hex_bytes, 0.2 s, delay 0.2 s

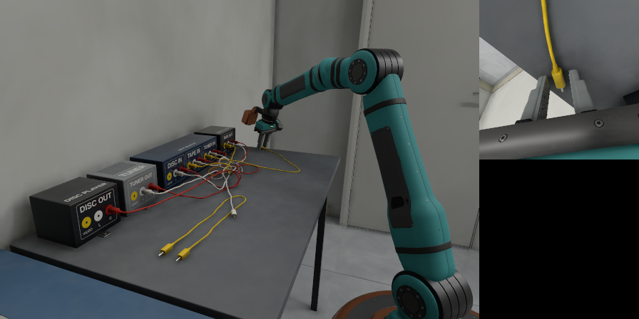R 107 377 1446, -18 96 20, -73 0 -68, 28. Camera 1198, 0 29 96, 100 -1 0

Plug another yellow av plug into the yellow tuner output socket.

7FE80480480380280EBF8
